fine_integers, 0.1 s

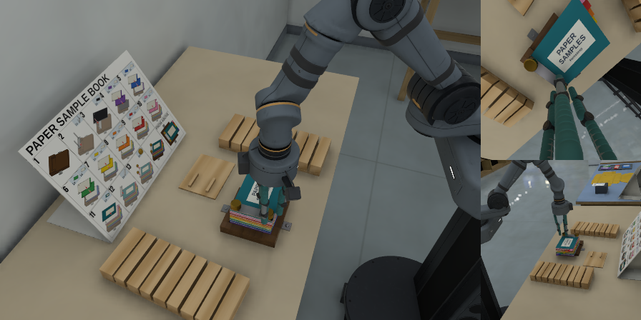R 525 148 94, 1 0 -100, -31 -95 0, 34. Base. Camera 514 709 832, 9 -69 -72, -99 -13 0
52512,14801,9409,-30995,4924,-123,3379,0,0,0

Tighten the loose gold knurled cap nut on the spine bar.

52517,14797,9408,-31281,-2310,-108,3383,-5,1,0
